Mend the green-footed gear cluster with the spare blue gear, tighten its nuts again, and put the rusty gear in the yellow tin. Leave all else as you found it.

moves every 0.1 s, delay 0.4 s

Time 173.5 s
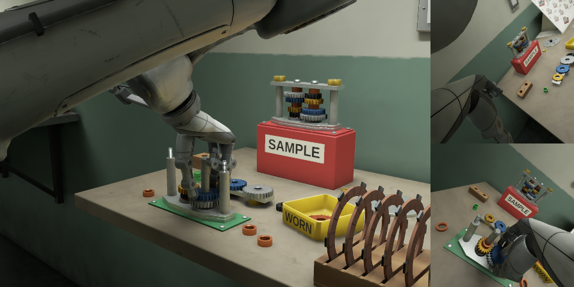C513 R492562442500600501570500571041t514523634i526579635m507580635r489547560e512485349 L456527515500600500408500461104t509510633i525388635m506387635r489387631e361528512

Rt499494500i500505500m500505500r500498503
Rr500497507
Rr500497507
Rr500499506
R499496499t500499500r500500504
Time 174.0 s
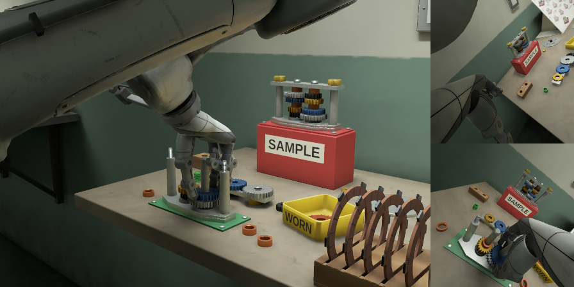C513 R492562442500600500570500571046t514521634i526582635m507583635r489547560e512485349 L456527515500600500408500461104t509510633i525388635m506387635r489387631e361528512

R499490499r500500503
R500481499m499500500
R500472499
R499466499r500500501
R499463499i499500500
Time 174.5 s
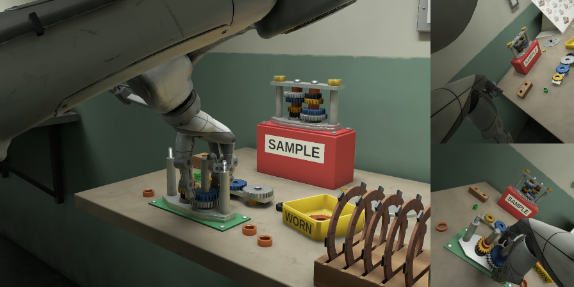C513 R492561442500600500570500571054t513516634i526586635m507586635r489544570e512484349 L456527515500600500408500461104t509510633i525388635m506387635r489387631e361528512

R505466492t501504500i499496500m500496500
R514473481t501507500i500493500m500493500
R524485469t502510500i500490500m500490500e509494464
R531497460t500501500i500499500m500499500
R533509457t500505499i500498499m500498499r500500499
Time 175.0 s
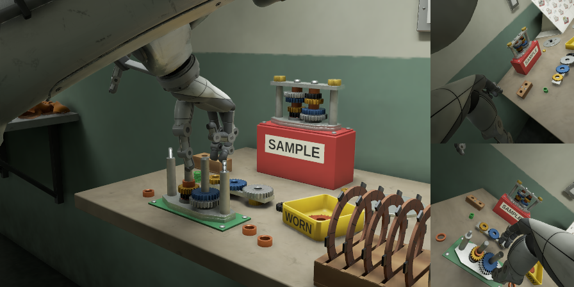C513 R492547442500600501570500571054t513516634i526586635m506586635r489544571e510477346 L456527515500600500408500461104t509510633i525388635m506387635r489387631e361528512

R531520459t500499500i500499500m500498500r500499500
R526532465t500503500i500496500m500495500
R521541472499500500500t500503501
R514540481i500497500m500497500
R506534490t500502500i500499500r500501500
